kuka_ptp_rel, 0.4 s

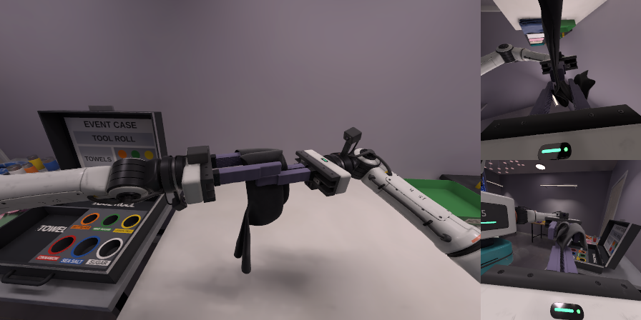R joints 65 27 -54 77 -32 77 -71, 440 35 1187, -43 91 0, 90 42 -5, 4. L joints 92 66 -92 130 -118 -1 -150, 450 19 1223, 42 -91 0, 91 42 -2, 40. Torso joints 398. Base. Head 12 30. Camera 158 19 1392, 85 18 -50, 21 -98 0

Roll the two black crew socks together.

R: PTP_REL {A1 0.65, A2 0.80, A3 -1.96, A4 0.25, A5 1.48, A6 -0.50, A7 8.52}
R: GRIP(0.0)
